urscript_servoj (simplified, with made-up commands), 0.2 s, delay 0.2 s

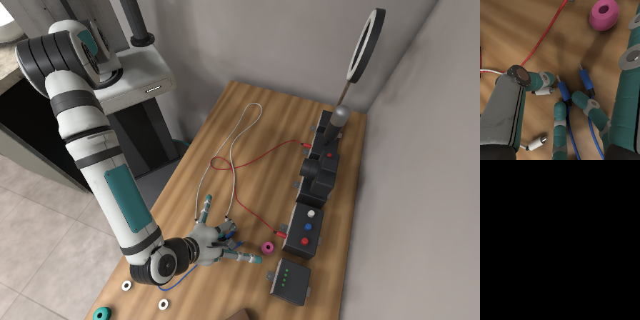R joints 4 60 71 46 68 52, 690 122 28, -10 67 -73, 11 -72 -68, 35, tips 0 -26 146, 111 -36 131, 15 20 146, -15 21 146, -112 -36 130. Torso joints 661. Camera 868 65 719, -46 27 -85, 51 86 -1
servoj([0.0726, 1.0476, 1.2434, 0.7996, 1.1883, 0.9084])
rq_move(198)
set_thumb([0.000, -0.026, 0.146])
set_index([0.111, -0.036, 0.131])
set_middle([0.015, 0.020, 0.146])
set_ring([-0.015, 0.021, 0.146])
set_little([-0.112, -0.036, 0.130])
set_torso([0.661])

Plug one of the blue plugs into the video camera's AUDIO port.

servoj([0.0754, 1.0615, 1.2365, 0.7989, 1.1861, 0.9024])
rq_move(222)
set_thumb([0.000, -0.016, 0.147])
set_index([0.112, -0.037, 0.129])
set_middle([0.010, 0.013, 0.147])
set_ring([-0.010, 0.014, 0.147])
set_little([-0.113, -0.037, 0.129])
